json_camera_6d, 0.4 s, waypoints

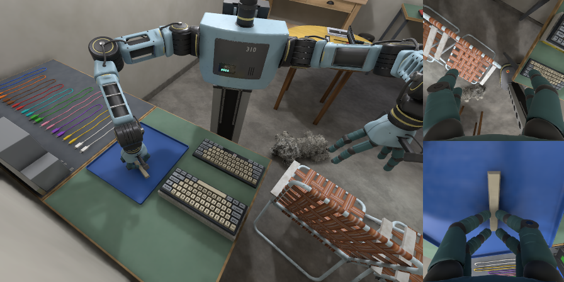R -300 81 764, -23 46 86, -74 49 -46, 6, tips 18 -11 131, 19 11 131, -19 11 131, -19 -12 131. L 392 44 500, -6 64 77, -99 -14 4, 112, tips 19 66 131, 19 -66 131, -19 -66 131, -19 66 131. Base. Camera 688, 6 -64 -77
{"right": {"position": [-0.300, 0.081, 0.764], "rotation": [0.635, 0.738, -0.230, -0.739, 0.493, -0.459], "gripper": 0.006, "thumb": [0.018, -0.011, 0.131], "index": [0.019, 0.011, 0.131], "middle": [-0.019, 0.011, 0.131], "ring": [-0.019, -0.012, 0.131]}, "left": {"position": [0.392, 0.044, 0.500], "rotation": [-0.129, 0.760, -0.637, -0.990, -0.136, 0.038], "gripper": 0.112, "thumb": [0.019, 0.066, 0.131], "index": [0.019, -0.066, 0.131], "middle": [-0.019, -0.066, 0.131], "ring": [-0.019, 0.066, 0.131]}, "base": [0.000, 0.000, 0.000]}

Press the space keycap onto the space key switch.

{"right": {"position": [-0.300, 0.083, 0.764], "rotation": [0.629, 0.741, -0.235, -0.745, 0.488, -0.455], "gripper": 0.000, "thumb": [0.018, -0.006, 0.131], "index": [0.019, 0.005, 0.131], "middle": [-0.019, 0.005, 0.131], "ring": [-0.019, -0.005, 0.131]}, "left": {"position": [0.392, 0.044, 0.500], "rotation": [-0.129, 0.759, -0.638, -0.990, -0.136, 0.038], "gripper": 0.112, "thumb": [0.019, 0.066, 0.131], "index": [0.019, -0.066, 0.131], "middle": [-0.019, -0.066, 0.131], "ring": [-0.019, 0.066, 0.131]}, "base": [0.000, 0.000, 0.000]}
